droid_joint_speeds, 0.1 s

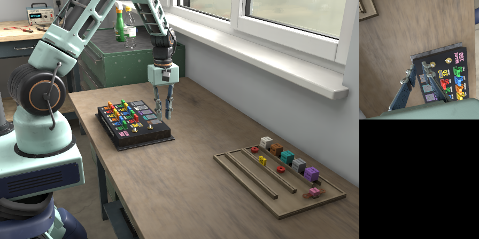R joints -14 37 22 102 -19 45 -44, 457 252 105, -1 -1 -100, -100 1 1, 21. Torso joints 370. Base. Camera -14 -897 645, 38 83 -41, 91 -42 0

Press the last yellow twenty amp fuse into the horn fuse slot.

[0.45, 0.04, -0.02, -0.09, 0.00, 0.04, -0.49, 0.85, 0.000, 0.000, 0.000, 0.00]
